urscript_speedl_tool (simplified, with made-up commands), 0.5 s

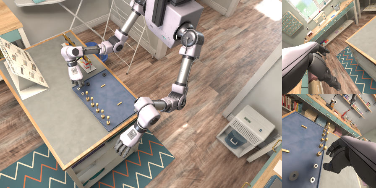R -304 1153 867, 0 100 0, 45 0 -89, 29, tips 15 25 125, 22 69 126, 5 69 125, -11 40 66, -27 37 59. L 20 1000 397, 0 100 0, 81 0 59, 96, tips 15 12 123, 26 -105 124, 5 -106 125, -16 -106 122, -40 -102 103. Base. Camera 1292, 7 82 57, 100 -9 0

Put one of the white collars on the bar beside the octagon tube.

right: speedl(in_tool([-0.001, 0.001, 0.150, 0.00, 0.00, 0.00]), a=5)
right: rq_move(178)
right: set_thumb([0.000, 0.000, 0.000])
right: set_index([0.000, 0.000, 0.000])
right: set_middle([0.000, 0.000, 0.000])
right: set_ring([0.000, 0.000, 0.000])
right: set_little([0.000, 0.000, 0.000])
left: speedl(in_tool([0.000, 0.000, 0.000, 0.00, 0.00, 0.00]), a=5)
left: rq_move(0)
left: set_thumb([0.000, 0.000, 0.000])
left: set_index([0.000, 0.000, 0.000])
left: set_middle([0.000, 0.000, 0.000])
left: set_ring([0.000, 0.000, 0.000])
left: set_little([0.000, 0.000, 0.000])
set_base([0.000, 0.000, 0.000])
